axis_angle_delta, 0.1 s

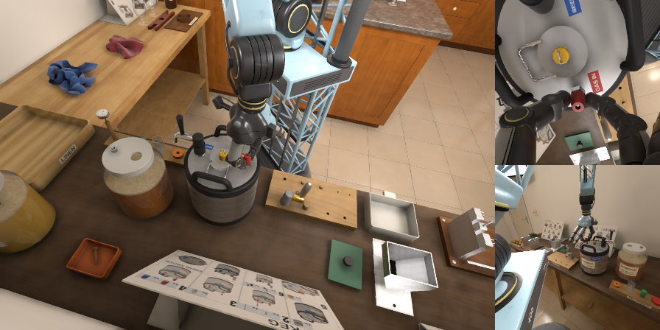R 433 421 244, 0 0 -100, -91 -41 0, 18, tips 0 -21 176, 30 125 157, 0 20 178, -30 124 157. Base. Camera 665 782 763, -34 -51 -79, -88 47 7

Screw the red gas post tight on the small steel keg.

position: 0.0 0.0 0.0; rotation: -0.03 -0.11 -0.99 0.4; gripper: 0.2; thumb: 0.0 0.6 -0.2; index: 0.0 -0.2 0.2; middle: 0.0 -1.1 -0.4; ring: 0.0 -0.3 0.2
base: 0.0 0.0 0.0
